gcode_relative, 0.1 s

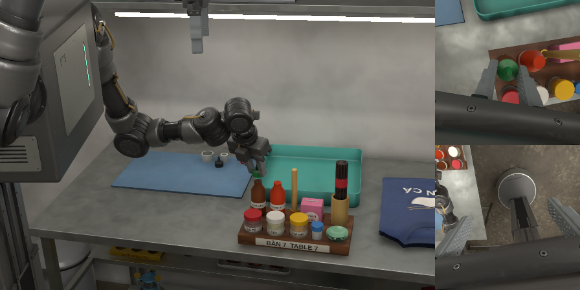R 385 33 657, 0 0 -100, 0 -100 0, 110. L 477 406 170, 20 31 -93, 84 -54 0, 29. Base. Camera 531 -1203 1004, -9 90 -42, 100 8 -5

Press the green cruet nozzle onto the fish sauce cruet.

T2 G91 G1 X0.0 Y-0.1 Z-1.6 A0.0 B0.0 C0.0 S18.8
